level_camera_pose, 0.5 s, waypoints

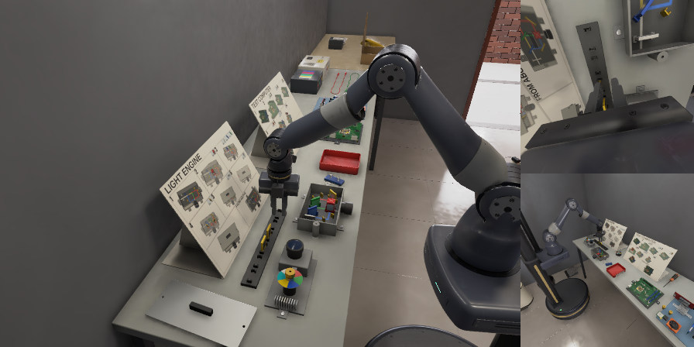R 43 682 879, 0 100 0, 98 0 -18, 18. Base. Camera 771, -1 53 85, 100 2 0
R511670470500600500598500482018 B500500500

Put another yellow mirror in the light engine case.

R503673463500600500596500470021
